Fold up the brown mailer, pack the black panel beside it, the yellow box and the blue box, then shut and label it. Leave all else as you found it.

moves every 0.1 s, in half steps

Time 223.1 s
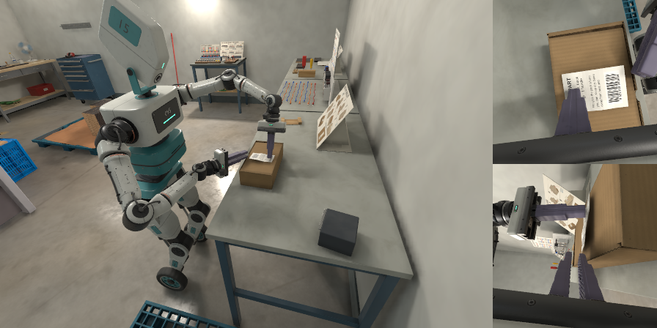C535 R487651485573512568491599492013e402638375 L517657482490594467404500529000e471579556

R442466462 L497480503
R438460456 L488474503
R450466465 L478484506
R471480481 L472494510
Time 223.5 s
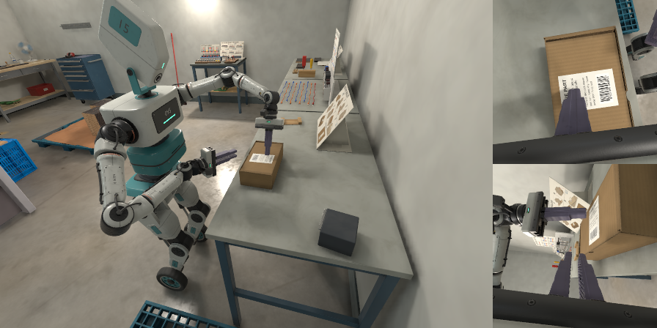C535 R475644477573512567491599491013e392631366 L513653483490594467404500529000e470577558

L465498511
R500498500 L470502509
L482512507
L492524503
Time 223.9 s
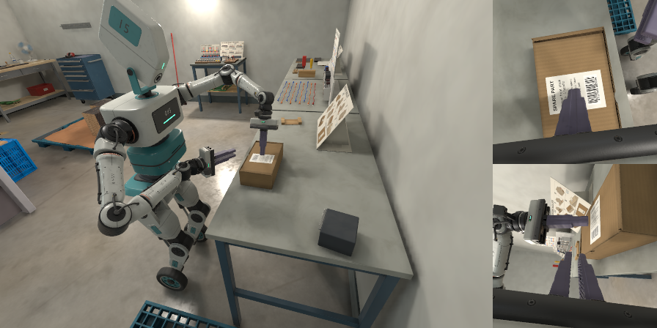C535 R475643477573512568491599492013e390630365 L508655485490594467404500529000e469575564

L497532501
L498522499
hold
L498496499
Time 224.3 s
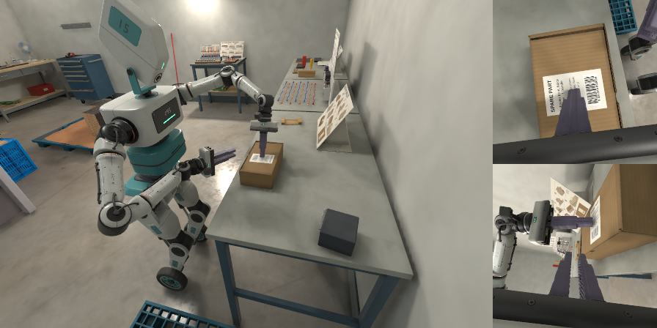C535 R475643477573512568491599492013e390630365 L508657485490594467404500529000e469576564

L496480500
L488474503
L479484508
L470494509
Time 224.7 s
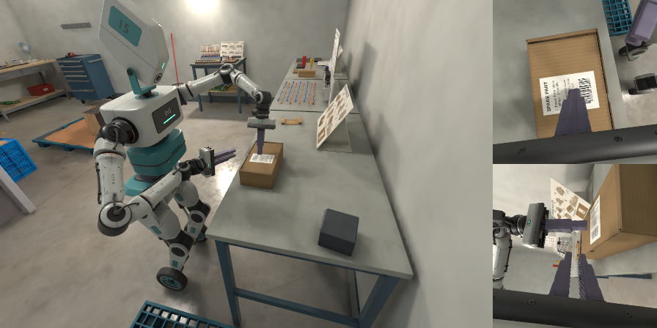C535 R475643477573512568491599492013e390630365 L504653486490594467404500529000e468574566

L466496509e489482521
L470504509
L482512507
L492524503
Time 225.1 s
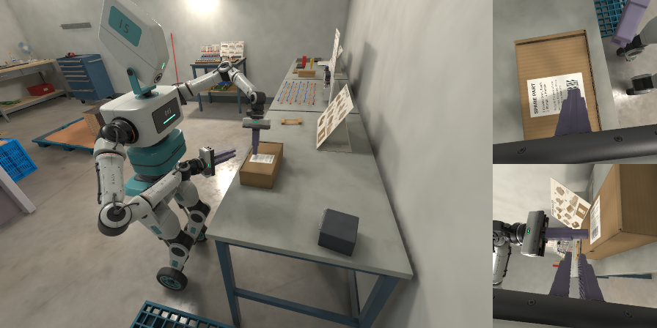C535 R475643477573512568491599492013e390630365 L499655487490594467404500529000e466572571

L497530501
L500522500
L500510500
hold
hold
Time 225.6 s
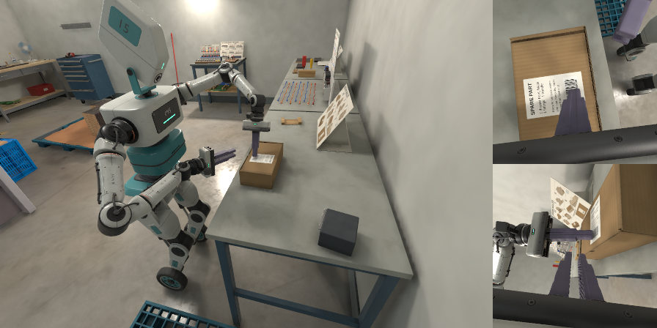C535 R475643477573512568491599492013e390630365 L499657487490594467404500529000e467574571

hold
R501500498500500500540 L499472506500500500540
R501500498500500500540 L499436517500500500540
R500500500500500500540 L498430540500500500540
